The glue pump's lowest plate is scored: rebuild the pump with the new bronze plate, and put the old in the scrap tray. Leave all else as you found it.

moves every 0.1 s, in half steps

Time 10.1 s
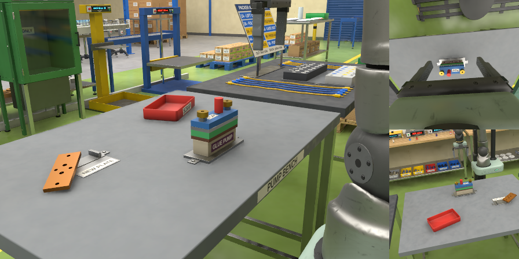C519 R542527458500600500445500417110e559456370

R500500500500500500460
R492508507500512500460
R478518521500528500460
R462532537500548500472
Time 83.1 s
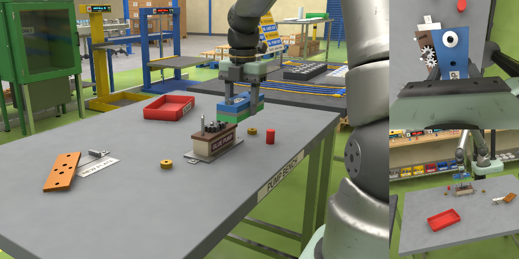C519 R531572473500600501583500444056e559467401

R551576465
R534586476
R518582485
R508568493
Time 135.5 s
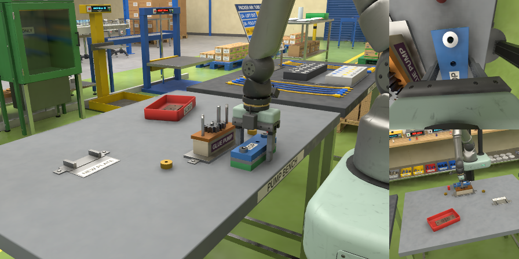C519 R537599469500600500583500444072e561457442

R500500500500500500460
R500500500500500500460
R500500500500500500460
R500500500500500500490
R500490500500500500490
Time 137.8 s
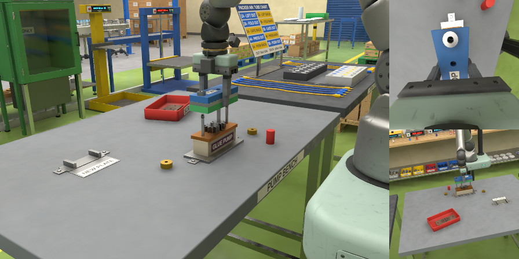C519 R512567485500600500582500443056e561451434

R502498499
R502504499
R499510498
R499514498
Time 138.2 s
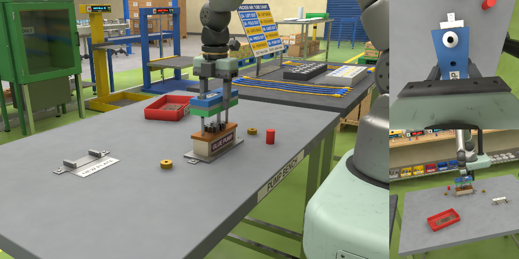C519 R513570485500600500583500444056e560452436

R500518500
R500522500
R499524498
R499524498500500500500
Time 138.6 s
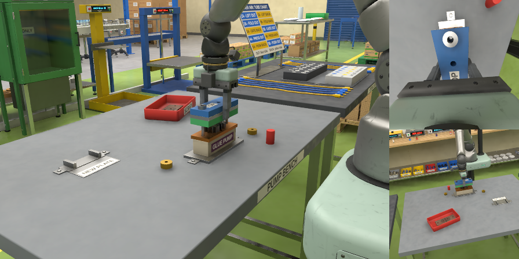C519 R513577485500600500583500444056e558455439

R500522500
R499520498
R499514498
R499504498
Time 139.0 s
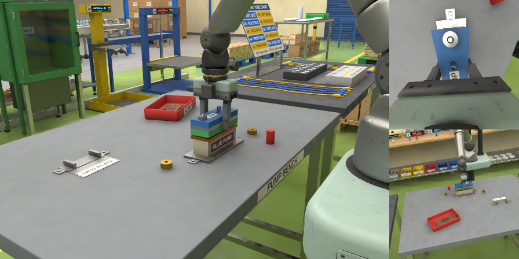C519 R513584485500600500583500444056e556458442

hold
hold
R500490500
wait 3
R500500500500500500516
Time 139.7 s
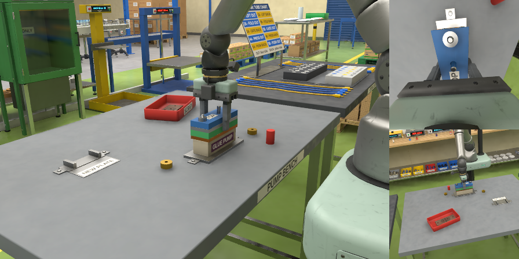C519 R512584485500600500583500444059e556458442

hold
hold
hold
R501494497
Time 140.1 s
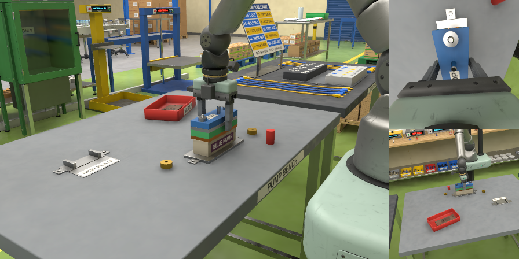C519 R512584485500600500583500444072e556458442

R501474497
R502452499
R500438500
R493434492500498500500
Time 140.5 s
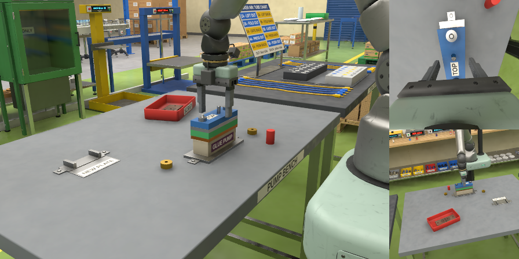C519 R512573485500600500583500444072e559454438

R476442474500494500500
R455460456498490501470
R435484440498488501500
R427506430500486500500
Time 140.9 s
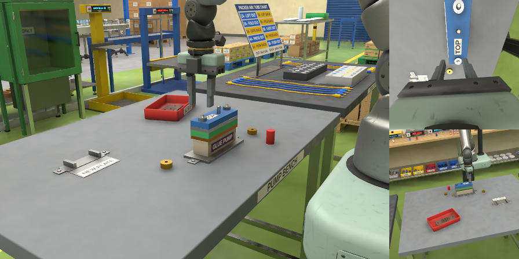C519 R501566474500600500587500451042e558450431

R426524428500486500500
R430542433500486500500
R437558440500486500500
R446572447500486500500
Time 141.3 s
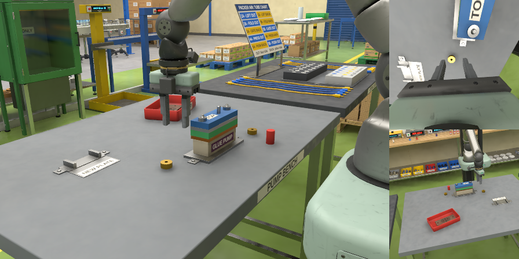C519 R486576460500600500592500461042e547454431

R462584463500486500500
R478584478500488500500
R490564491501492502500
R497540497
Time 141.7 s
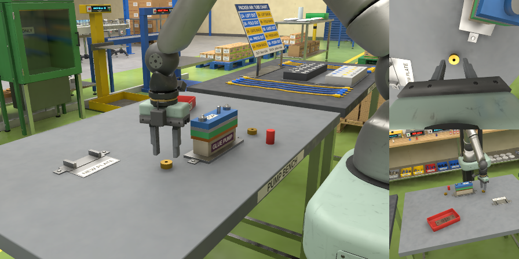C519 R481592456500600500595500468042e536463435

R500518500
hold
hold
R500510500500490500500
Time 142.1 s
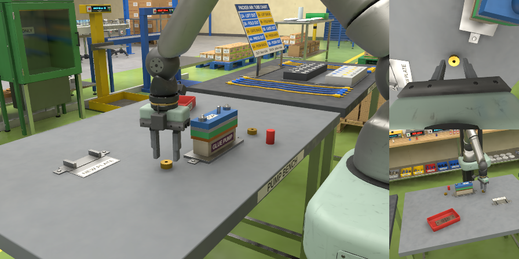C519 R481594456500600500595500469042e535465435

R500522500499480498500
R500524500499478498500
R499518498500482500500
R499512498501490502500
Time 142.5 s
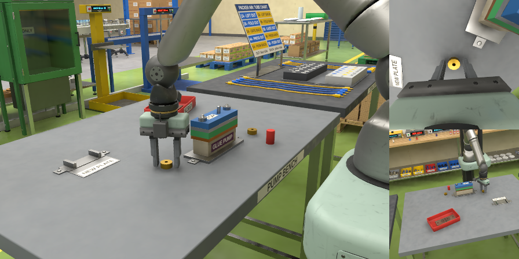C519 R481599455500600500599500483042e533468438

R500504500500496500500
hold
hold
R500500500500500500460
R500500500500500500460
R500500500500500500460
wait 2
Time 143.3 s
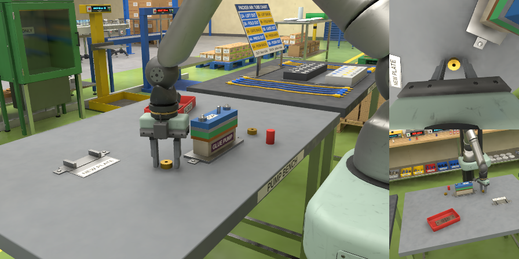C519 R481599455500600500599500484042e533468438

hold
R500500500500500500472
hold
R500496500
R500480500500498500500
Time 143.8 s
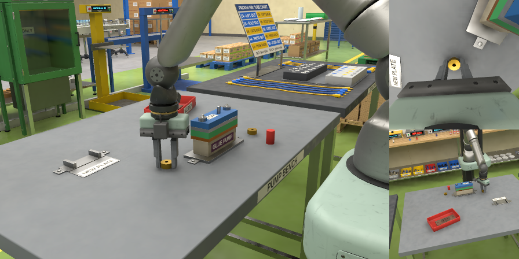C519 R481599455500600500599500484028e533468438

R503460501501494502500
R508438506501486502500
R515420514500478500500
R527414522497474499500
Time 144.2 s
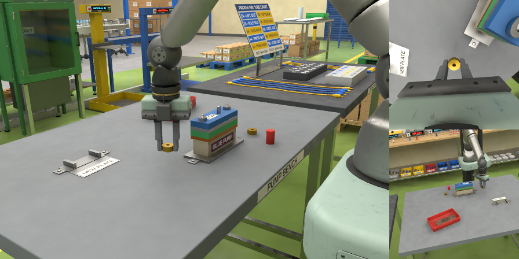C519 R483586457500600501600500495028e542461436

R538418529497474499500
R549430538500474500500
R558442543500474500500
R563458548500476500500
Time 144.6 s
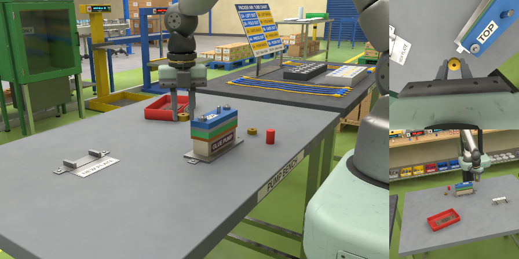C519 R494570465500600500599500515028e556453434

R561476547500478500500
R543498534499484498500
R522514520499490498500
R507512508
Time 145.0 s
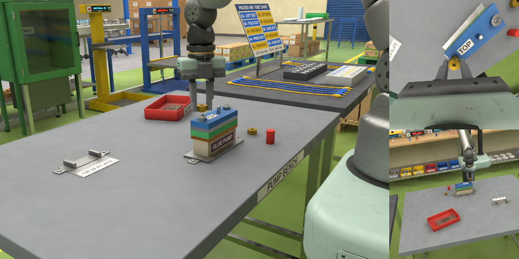C519 R504568472500600499596500528028e563452436

hold
hold
hold
R500500500
hold
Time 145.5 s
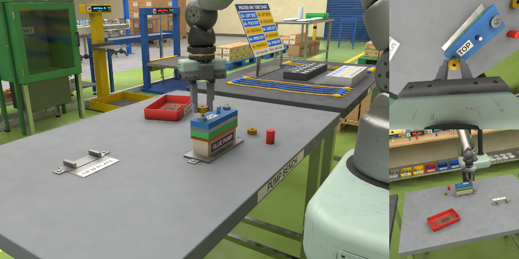C519 R504569472500600500596500528028e563452437

R500502500
R500508500
R500510500
R500510500
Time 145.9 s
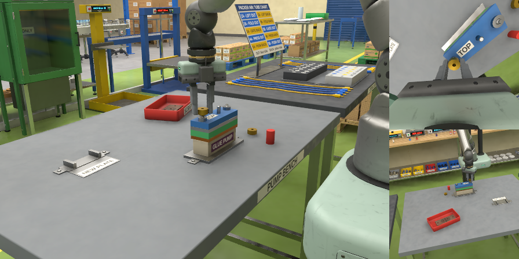C519 R504570472500600500596500528028e563452437

R500508500501506502500
R498504501500518500500
R500504500500544500500
R500504500501582502500
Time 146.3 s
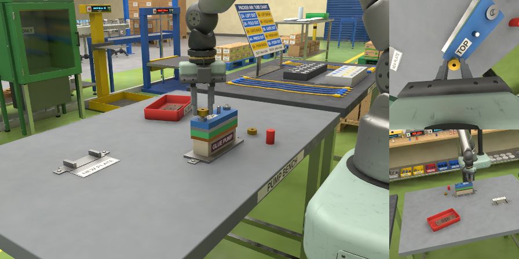C519 R504570472500600500600500503028e562452436

R500504500500608500500
R500504500500614500500
R498504501500614500500
R498504501500616500500
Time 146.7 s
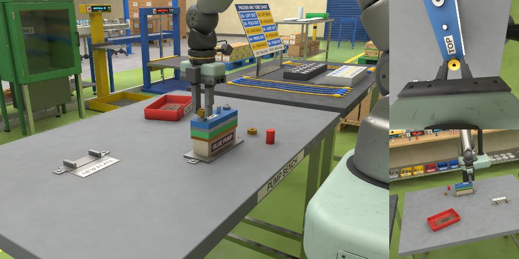C519 R504571472500600500567500426028e556451431

R498504501502616499500
R498504501502616499500
R498504501500616500500
R498504501500614500500
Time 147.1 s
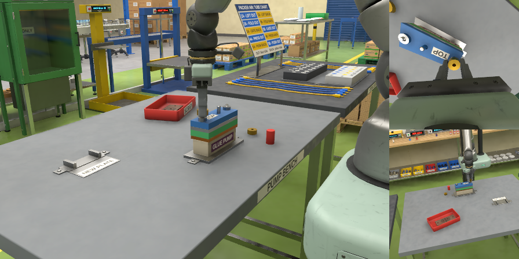C519 R504571472500600500485500401028e551450426

R498504501500614500500
R498504501500616500500
R498504501500616500500
R498504501500616500500
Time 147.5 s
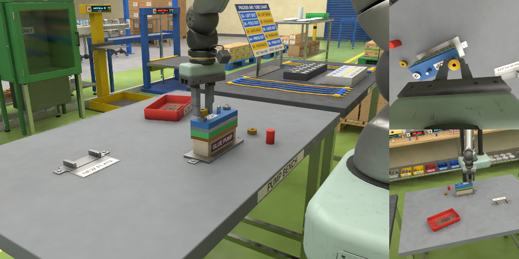C519 R504571472500600500415500448028e546450421

R498504501500616500500
R498504501500616500500
R498504501500616500500
R498504501500616500500
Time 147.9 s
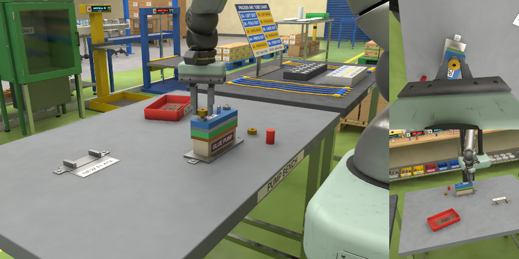C519 R504571472500600500406500533028e540451416

R498504501500614500500
R500504500500614500500
R500504500500616500500
R500504500500616500500
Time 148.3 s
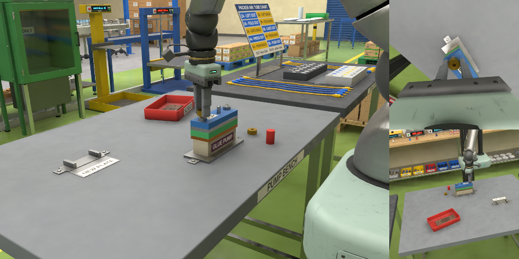C519 R504571472500600500465500594028e534452411

R500504500500616500500
R500504500500616500500
R500504500500590500500
R500504500500542500500
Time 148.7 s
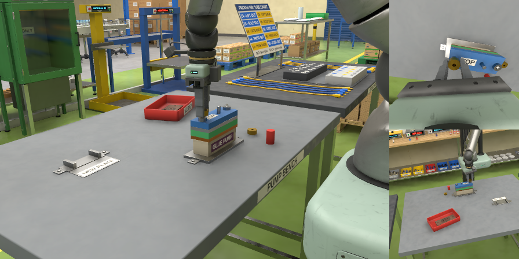C519 R504571472500600500535500594028e527455406

hold
hold
R500500500
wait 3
R500502500500490500510
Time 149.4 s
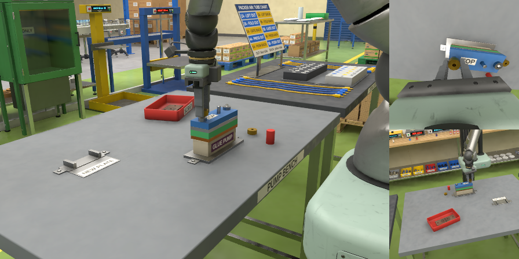C519 R504571472500600500536500593031e527455406

R500502500500472500509
R501502502500436500500
R500500500500404500500
R500498500500390500500
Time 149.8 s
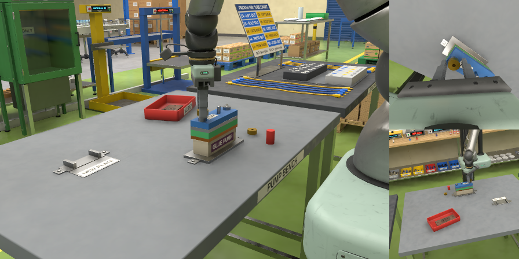C519 R504571472500600500480500598037e531454409

R500498500498388501500
R500498500498388501500
R500500500500388500500
R500500500500388500500
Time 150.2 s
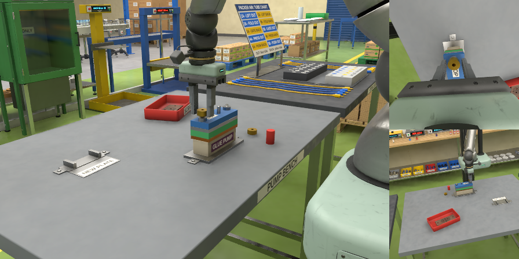C519 R504571472500600500412500548037e537451414

R500500500500388500500
R500500500500386500500
R500500500500386500500
R500500500500388500500
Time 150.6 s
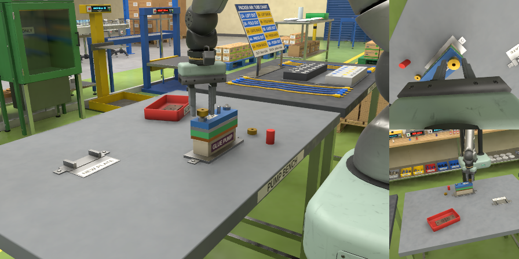C519 R504571472500600500407500464037e543450419

R500500500500388500500
R500500500500388500500
R500500500500388500500
R500500500500388500500
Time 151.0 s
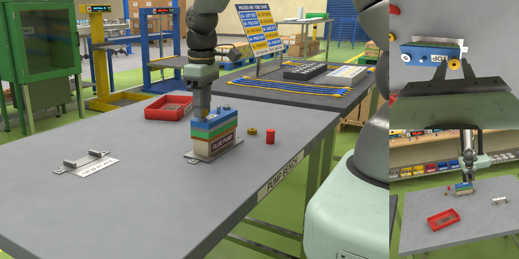C519 R504571472500600500468500405037e548450424

R500500500500388500500
R500500500500388500500
R500500500500386500500
R500502500499388498500
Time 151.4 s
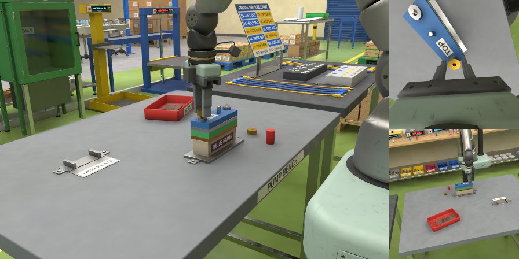C519 R504571472500600500552500414037e554450429

R500502500500388500500
R500500500500388500500
R502498499500388500500
R500500500500388500500
